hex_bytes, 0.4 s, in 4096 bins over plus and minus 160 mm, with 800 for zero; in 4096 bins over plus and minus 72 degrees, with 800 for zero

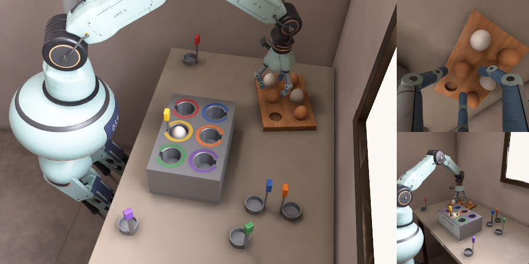R 245 998 1083, -1 100 0, 100 1 1, 65, tips 0 -40 146, 35 21 146, -35 20 146. Base. Camera 1088, 0 75 66, 100 1 0

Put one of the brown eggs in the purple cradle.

8037F89EA800800800A1C8008348017DE7EE80182E7E8801800800800
